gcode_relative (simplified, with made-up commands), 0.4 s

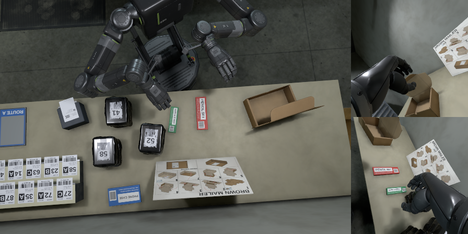R 410 -253 227, 0 0 -100, 97 26 0, 50, tips 15 14 124, 21 79 126, 4 79 125, -12 79 121, -27 82 109. L 493 27 285, 76 10 -64, -65 12 -75, 30, tips 15 -25 124, 21 -69 125, 4 -70 125, -13 -70 122, -27 -71 109. Base. Camera 670 -335 1339, -13 8 -99, 53 85 0

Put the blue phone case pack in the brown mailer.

T1 G91 G1 X0.2 Y0.3 Z0.0 A0.0 B0.0 C0.0 S49.7
T2 G91 G1 X0.2 Y0.3 Z-0.1 A0.0 B0.0 C0.0 S30.0
M100 (base) -25.6 -102.0 5.5
